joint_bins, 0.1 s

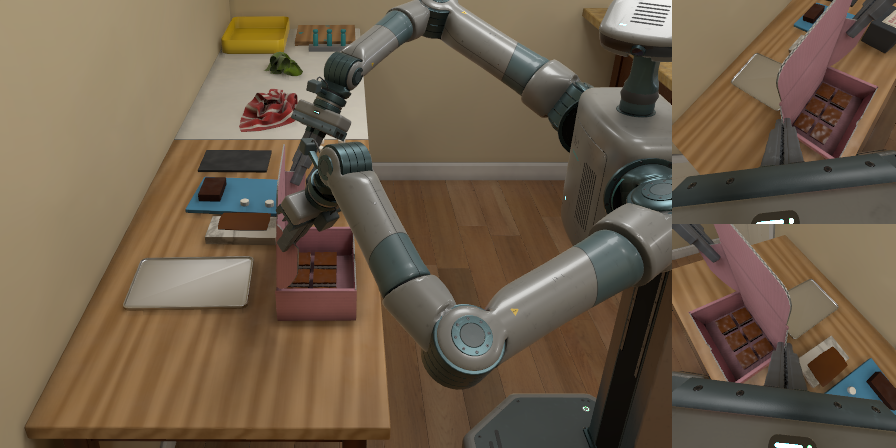R joints 120 41 -120 103 -79 42 10, 709 -146 1014, 42 41 -81, 74 -68 5, 3. L joints 75 35 -51 103 -108 87 11, 707 122 1015, 42 -40 -81, -73 -68 -5, 3. Torso joints 619. Base. Camera 599 1232 1708, 1 -86 -51, -100 -1 -1

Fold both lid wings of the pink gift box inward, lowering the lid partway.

132 124 124 135 112 130 160 6 129 126 125 134 118 134 148 6 128 128 128 128
